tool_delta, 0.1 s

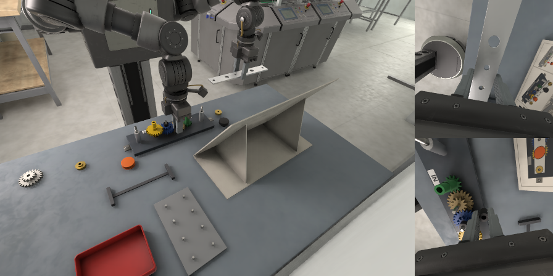R -72 480 517, -1 100 0, 51 1 -86, 17. L 160 404 779, 0 100 0, 52 0 -86, 39. Base. Camera 1401, 5 71 70, 100 -6 0

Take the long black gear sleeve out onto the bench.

R486534535499501500491 L500500499500500500490 B500500500
